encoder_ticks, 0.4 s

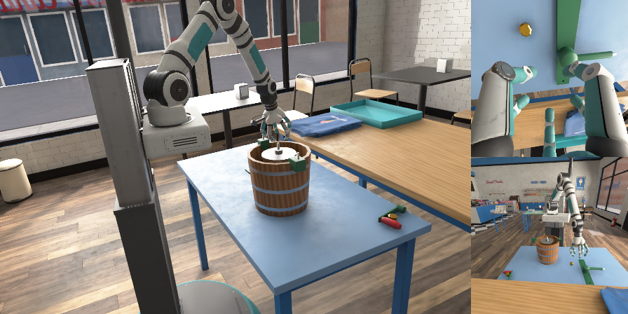R joints -35 43 106 -3 16 -5, 535 331 894, 22 14 -97, 71 65 26, 77, tips 0 -46 146, 44 -14 147, 27 38 147, -27 38 147, -44 -14 146. Torso joints 764. Base. Camera 38 -1109 1412, 18 91 -37, 97 -23 -10
1649,2536,3253,2019,2231,1996,77,0,-46,146,44,-14,147,27,38,147,-27,38,147,-44,-14,146,764,0,0,2048

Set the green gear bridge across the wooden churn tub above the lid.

1593,2736,2955,2045,2491,2180,77,0,-46,146,44,-14,147,28,38,147,-27,38,146,-44,-14,146,764,0,0,2048
